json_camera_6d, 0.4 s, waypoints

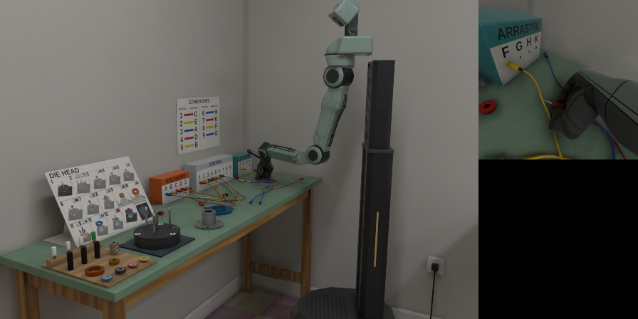R 122 123 2665, -30 90 32, 47 -16 87, 10, tips 22 36 128, 23 77 131, 8 53 90, -13 48 80. Base. Camera 586, 0 -98 -18
{"arm": {"position": [0.122, 0.123, 2.665], "rotation": [-0.830, -0.413, 0.376, 0.470, -0.155, 0.869], "gripper": 0.010, "thumb": [0.022, 0.036, 0.128], "index": [0.023, 0.077, 0.131], "middle": [0.008, 0.053, 0.090], "ring": [-0.013, 0.048, 0.080]}, "base": [0.000, 0.000, 0.000]}

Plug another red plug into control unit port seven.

{"arm": {"position": [0.122, 0.123, 2.665], "rotation": [-0.830, -0.412, 0.375, 0.470, -0.155, 0.869], "gripper": 0.003, "thumb": [0.022, 0.041, 0.128], "index": [0.024, 0.072, 0.131], "middle": [0.008, 0.053, 0.089], "ring": [-0.013, 0.049, 0.079]}, "base": [0.000, 0.000, 0.000]}
